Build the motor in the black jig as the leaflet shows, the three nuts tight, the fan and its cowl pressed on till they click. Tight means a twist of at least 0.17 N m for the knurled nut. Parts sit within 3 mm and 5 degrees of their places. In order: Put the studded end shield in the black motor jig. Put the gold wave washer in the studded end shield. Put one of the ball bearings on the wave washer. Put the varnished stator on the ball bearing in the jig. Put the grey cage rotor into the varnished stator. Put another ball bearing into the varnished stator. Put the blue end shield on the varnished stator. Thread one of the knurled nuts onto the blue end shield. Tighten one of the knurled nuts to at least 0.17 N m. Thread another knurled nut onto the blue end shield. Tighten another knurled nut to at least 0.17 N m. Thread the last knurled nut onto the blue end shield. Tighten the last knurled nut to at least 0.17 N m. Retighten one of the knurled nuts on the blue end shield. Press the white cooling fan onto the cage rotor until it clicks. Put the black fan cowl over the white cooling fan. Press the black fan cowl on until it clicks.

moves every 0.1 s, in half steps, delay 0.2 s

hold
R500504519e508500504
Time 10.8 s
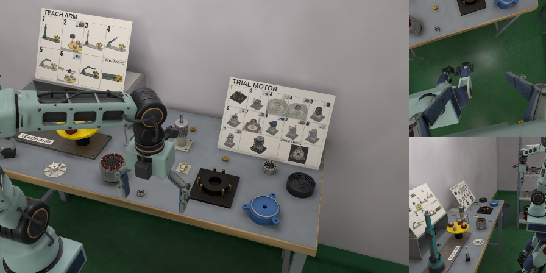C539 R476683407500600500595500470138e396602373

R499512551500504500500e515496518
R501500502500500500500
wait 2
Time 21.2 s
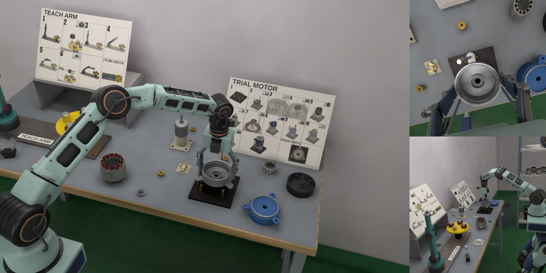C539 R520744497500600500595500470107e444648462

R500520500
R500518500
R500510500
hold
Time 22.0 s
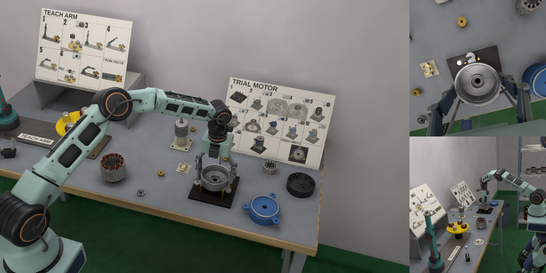C539 R520750497500600500596500470111e445651462

hold
hold
hold
R500490500
R500474500
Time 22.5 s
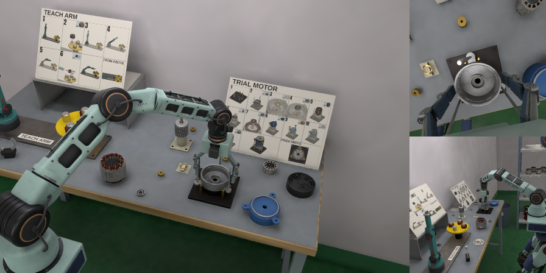C539 R520750497500600500595500470122e445651463

R500450500
R500424500
R500404500
R498400501e489470487
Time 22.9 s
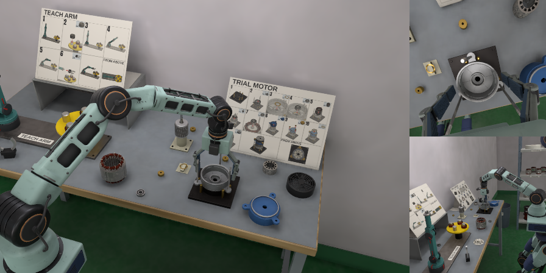C539 R520742498500600500596500470122e444646461

R488410508500500500484e485474493
R471430525e478478499
R450450545498498501460e467482510
R432472560498498501465e458488519
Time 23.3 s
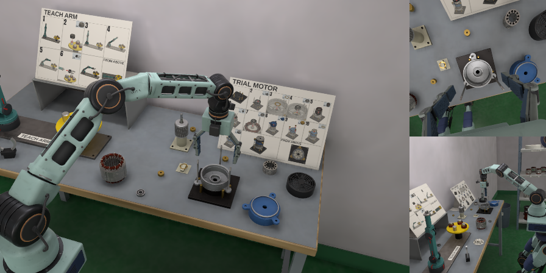C539 R518722499500600500595500470116e440639459

R420490573500500500460
R415504573501500502463
R422520568
R436538559
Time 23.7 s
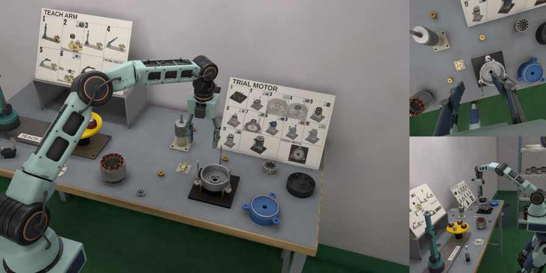C539 R503717512500600500596499471062e430637463

R455560541500500500500
R476580521
R492594507e495532523
R498602501
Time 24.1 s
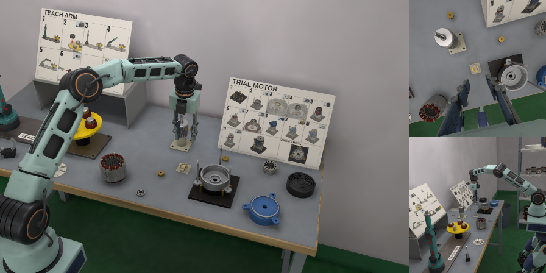C539 R490727523500600499596500471047e425641468

R500592500
R502570499
R502544499
R500522500
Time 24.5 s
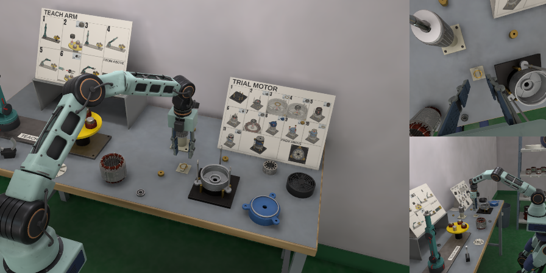C539 R490749523500600500596500471047e426648472

R500506500
R500502500
hold
hold
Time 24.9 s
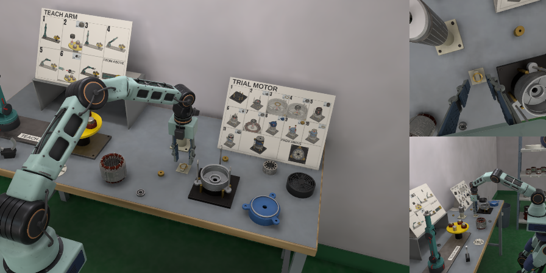C539 R490752523500600500596500471047e426649472

hold
hold
R500512500
R500524500
R500526500
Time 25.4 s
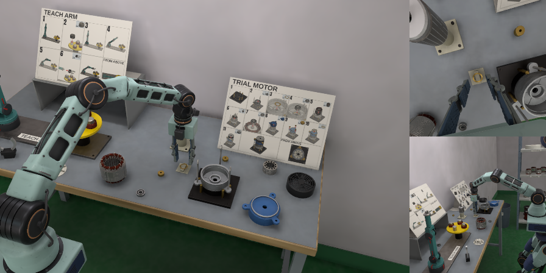C539 R490753523500600500596500471047e426650473

R498522501
R498518501
R500516500
R502510499
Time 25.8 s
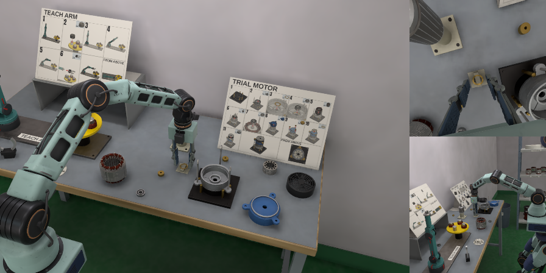C539 R490758523500600500596500471047e427652474

hold
hold
R500500500500500500478
hold
hold
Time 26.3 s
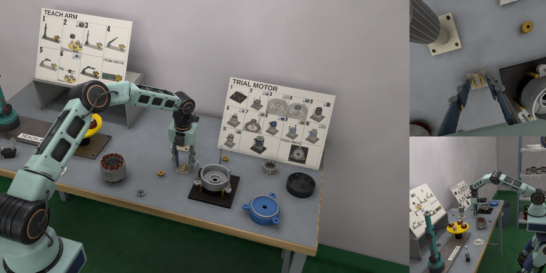C539 R490759523500600500596500471047e427653474

hold
hold
hold
hold
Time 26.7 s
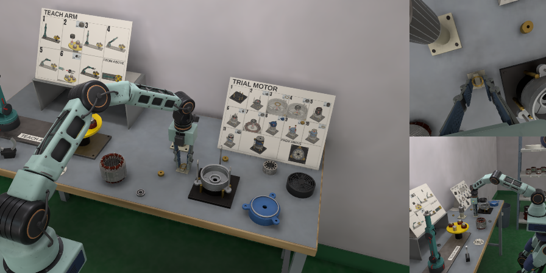C539 R490759523500600500596500471031e427653474

hold
R500478500
R498454501
R498424501e486468490
R500406500e485464486
R500396500
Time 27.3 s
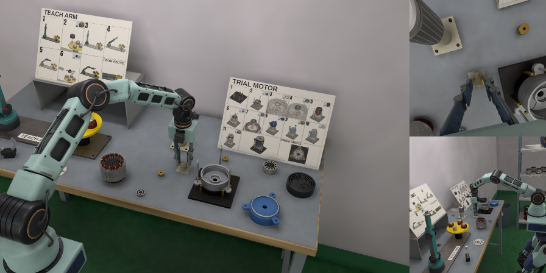C539 R490750523500600500596500471031e426648472

R501398497
R506404494
R516420486
R537438468
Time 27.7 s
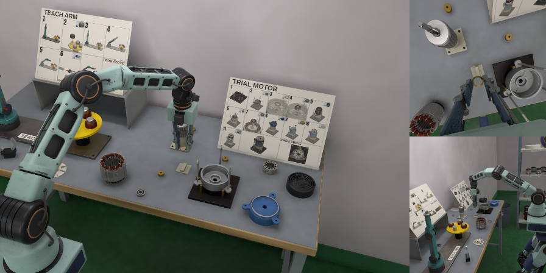C539 R490730523500600500596500471031e424640468

R557454450
R571474437
R578488432
R580502431e546512481
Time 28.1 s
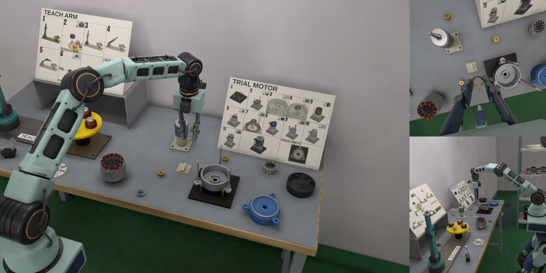C539 R499718515500600500596500471031e431637462

R575516435e544518486
R558534449
R542552462
R520572480
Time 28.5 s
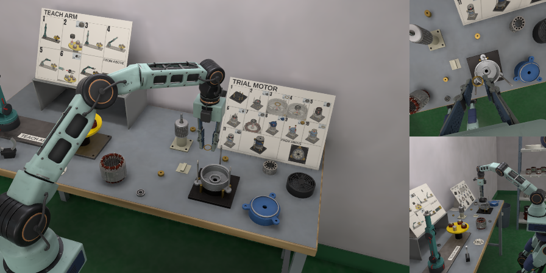C539 R517720500499600500596501471031e440640459

R507582495
R502572499
R500552500
R500530500
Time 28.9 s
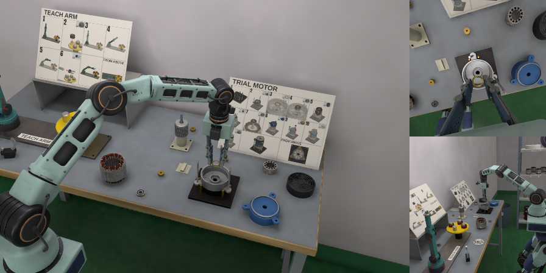C539 R520735497499600500596501471031e443645460

R500514500
R500504500
hold
hold
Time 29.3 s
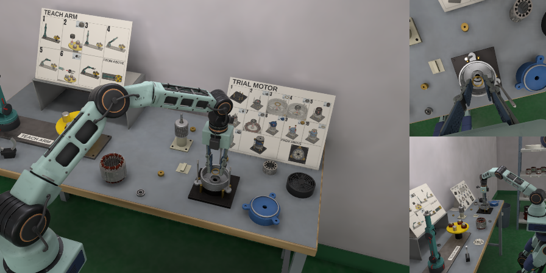C539 R520741497500600500596500471031e444646461

hold
R500500500
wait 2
R500508500
R500516500
R500522500
R500524500
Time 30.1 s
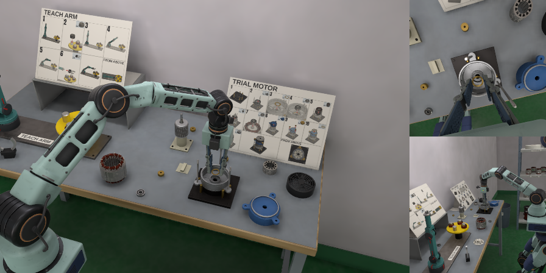C539 R520742497500600500596500471031e444647461

R500526500
R500522500
R500512500
R500504500
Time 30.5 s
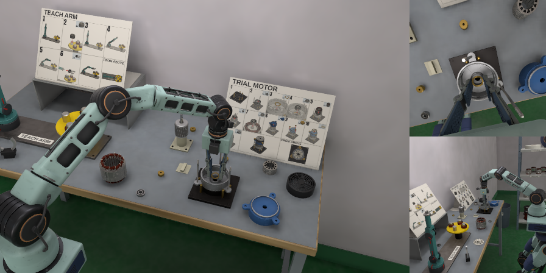C539 R520747497500600500596500471031e445649462

hold
hold
R500500500500500500510
R500500500500500500506
hold
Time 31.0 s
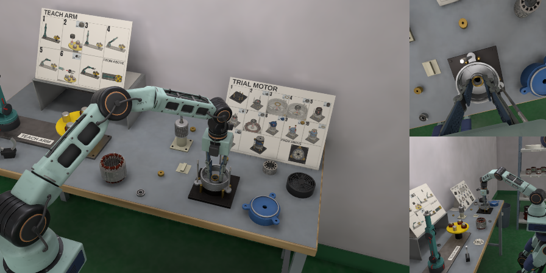C539 R520748497500600500596500471031e445649462

hold
R502492499
R500476500
R500450500e490484497
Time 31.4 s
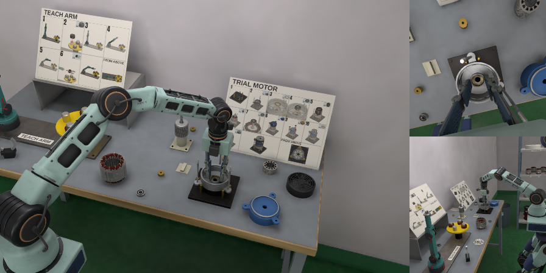C539 R520748497500600500596500471037e445649462

R500426500
R500410500
R500404500
R496410499
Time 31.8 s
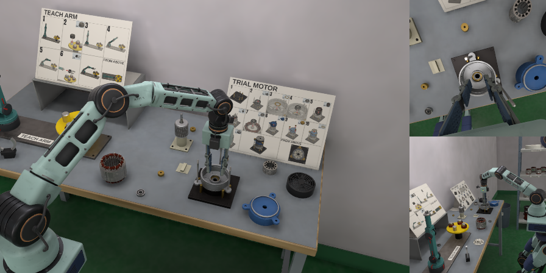C539 R520735497500600500596500471037e443644460

R489430500
R471452497
R443470495
R416486492500500500504e425444497
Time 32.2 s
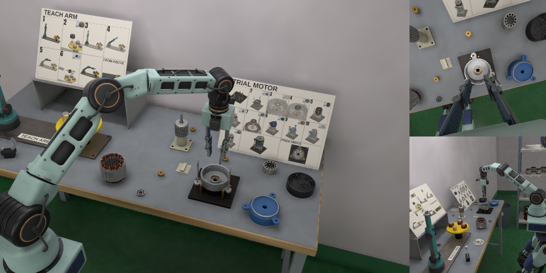C539 R517717497500600500596500471037e439637457

R405500489
R398512488498500501506
R398518488
R400522487499500503503
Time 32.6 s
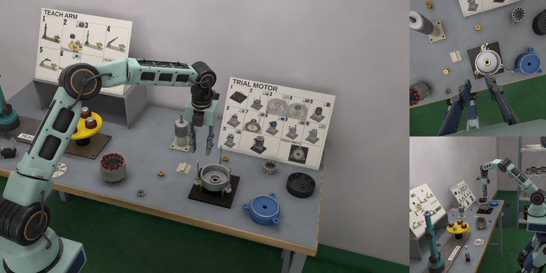C539 R500716495501600501596500471042e422624454

R400526489
R400528489
R399530489e443472476
R405536489
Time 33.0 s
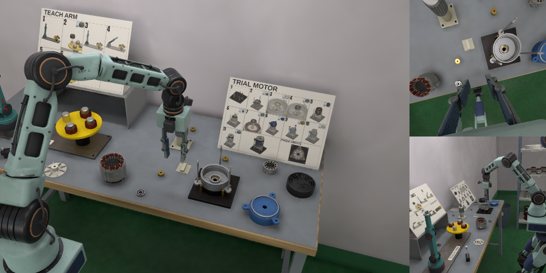C539 R476722492500600500596500471047e409615447

R407544491
R423550491
R442558493
R469568496
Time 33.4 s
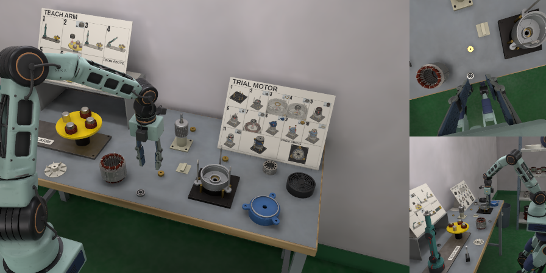C539 R458730490500600500596500471047e399612444

R485582499
R498578501500500500500
R502560499
R502538499e507520525
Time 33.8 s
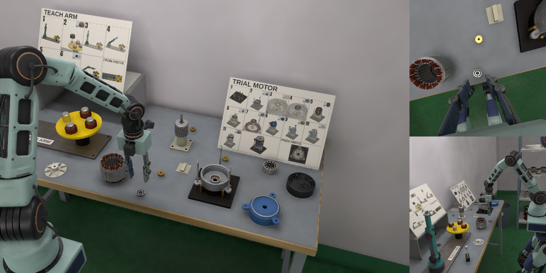C539 R452745489500600499596500471047e401616451

R500520500
R500508500
hold
R500500500
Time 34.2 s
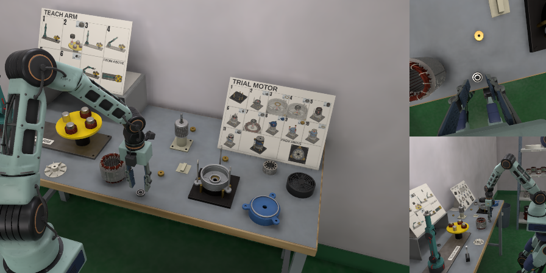C539 R452753489500600500596500471047e402619454

hold
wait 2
R500512500
R501524502
R501526502
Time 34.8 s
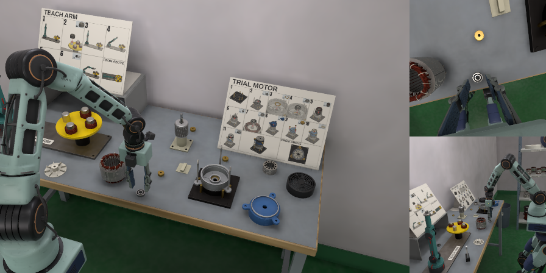C539 R452753489500600500596500471047e402620455

R499520503
R500518500
R500514500
R500508500
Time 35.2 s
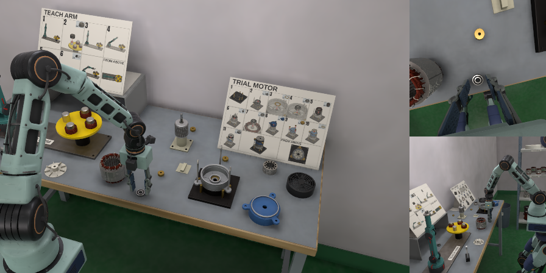C539 R452759489500600500596500471047e404622458

R500504500
hold
hold
R500500500500500500474
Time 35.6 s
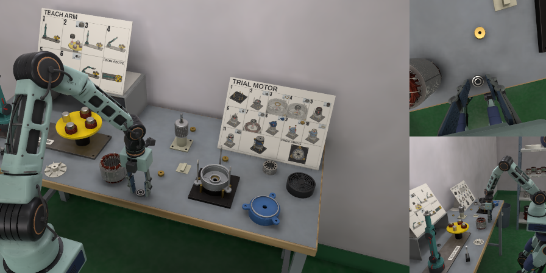C539 R452760489500600500596500471047e404623458

hold
hold
hold
hold
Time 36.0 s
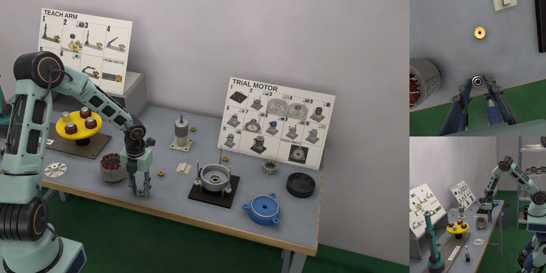C539 R452760489500600500596500471032e404623458

hold
hold
hold
R500478500
R500454500
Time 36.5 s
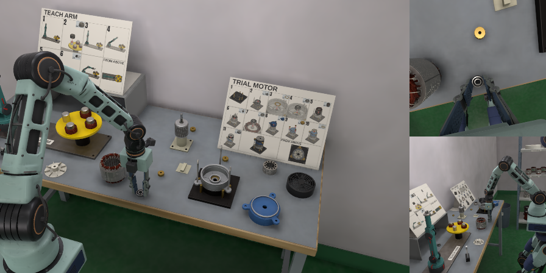C539 R452760489500600500596500471031e404623458

R497430499
R502416499
R515418501
R531424504
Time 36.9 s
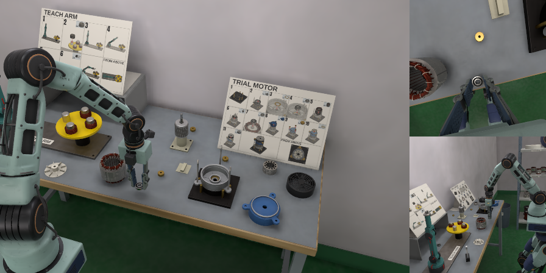C539 R452744489500600500596500471031e401616450

R554434508e510496492
R577438509
R588446509
R593452509
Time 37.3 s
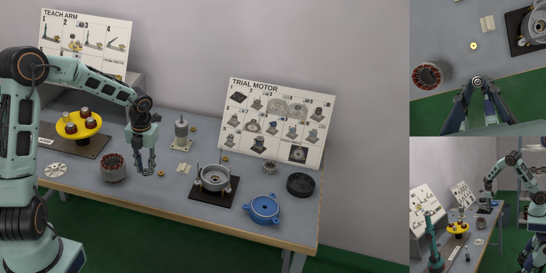C539 R463731491500600500596500471031e403614447

R593458511
R593462511
R598462512
R597464510
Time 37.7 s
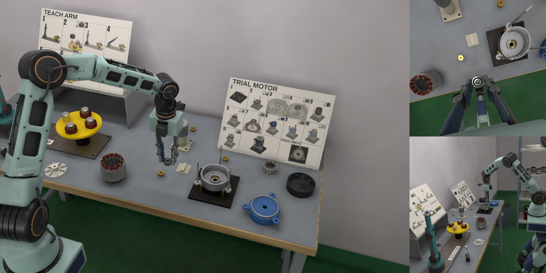C539 R483721493499600499596500471031e413619451

R597468510e563542522
R598472512
R596480513
R588492509
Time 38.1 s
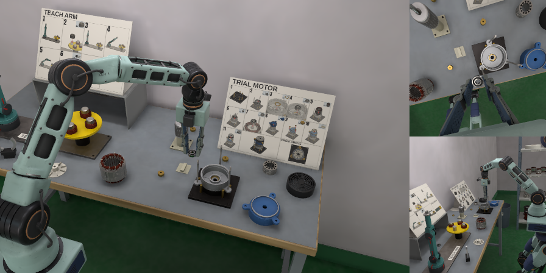C539 R504714496499600499596501471031e428628456

R567510508
R547528507
R523552505
R507572502
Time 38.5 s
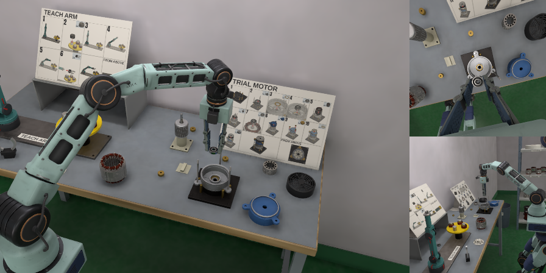C539 R519716497499600500596501471031e442639457

R500588500499500498500
R500590500e499528522
R500572500
R500550500
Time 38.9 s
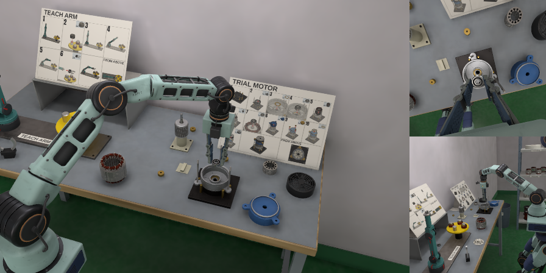C539 R520736497499600499596500471031e443644460

R498528501
R500514500
hold
R500500500
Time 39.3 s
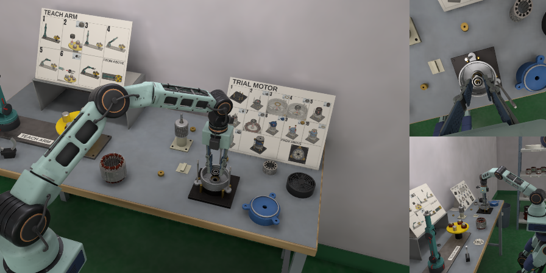C539 R520741498500600500596500471031e444647461

hold
R500500500
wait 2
R500506500
R500514500
R500520500
R500522500
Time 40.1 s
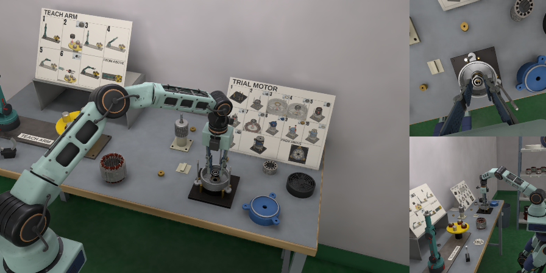C539 R520743498500600500596500471031e444648462

R500522500
R500518500
R500510500
hold
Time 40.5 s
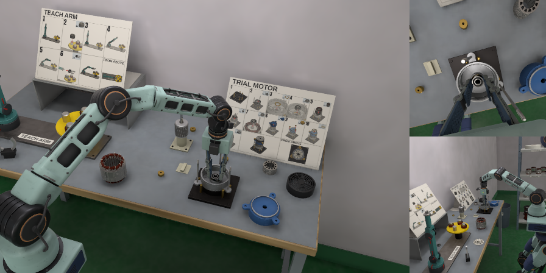C539 R520747498500600500596500471031e444650462

hold
R500500500500500500510
R500500500500500500507
hold
hold
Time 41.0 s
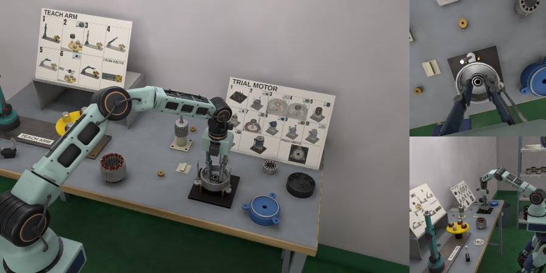C539 R520748497500600500596500471036e445650462

R500498500
R500482500
R500462500
R500432500
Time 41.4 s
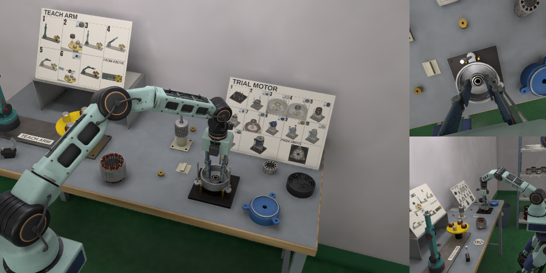C539 R520746497500600500596500471038e444649462

R500414500
R500406500
R494416500e490476489
R478430504e475472496
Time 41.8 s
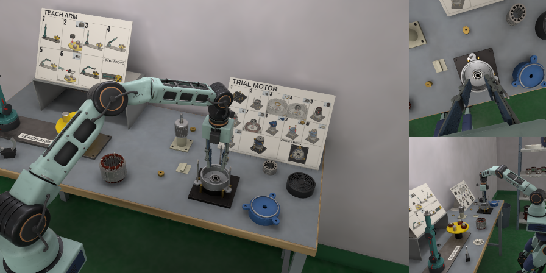C539 R520730498500600500596500471038e443642459

R452450509500500500512
R423470510
R403484513501500502526
R395496516
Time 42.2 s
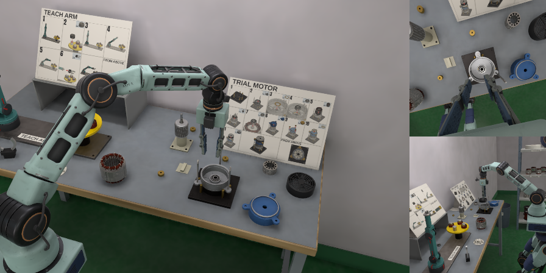C539 R510718499501600500596500471045e433633458

R395504516498500501521
R393510517e425466493
R393512515498500501522e429472491
R393512517499500503500e434472487
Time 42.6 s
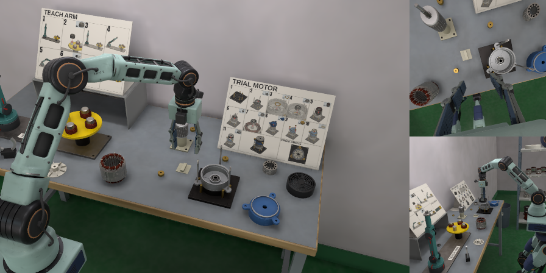C539 R484719503501600500596499471080e416623456

R393512517499500503522e441474483
R393514517e445478482
R393514517501500502515e446482481
R395514516
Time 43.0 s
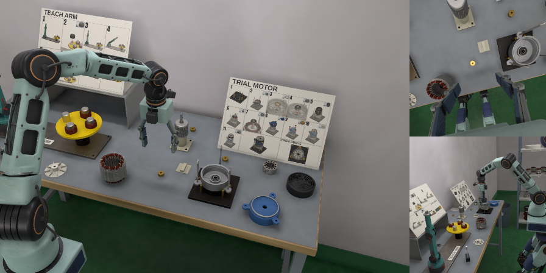C539 R464721505500600500596500471106e402617452

R393516515
R397520515
R400528517
R410538515
